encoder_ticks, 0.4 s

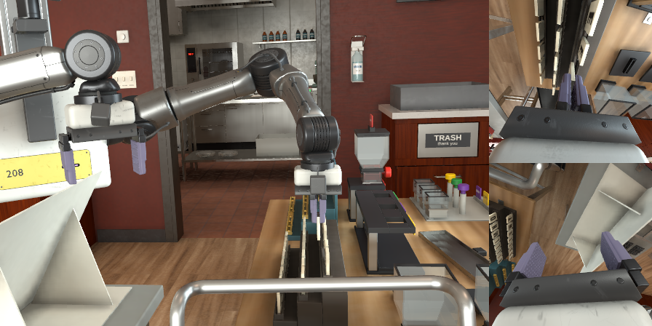R joints 103 6 -84 72 -80 101 -112, 552 45 358, 0 0 -100, 0 -100 0, 94. L joints -47 118 27 96 108 -66 -16, 492 488 188, 0 -1 -100, 57 82 0, 5. Torso joints 280. Base. Camera 1329 -110 508, -87 45 -19, 46 88 -5
3218,2111,1092,2870,1140,3193,777,94,1508,3387,2361,3135,3276,1299,1870,5,280,0,0,2048

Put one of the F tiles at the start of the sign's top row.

3218,2111,1092,2870,1140,3193,777,94,1719,3196,2256,3240,3141,1178,1864,0,280,0,0,2048
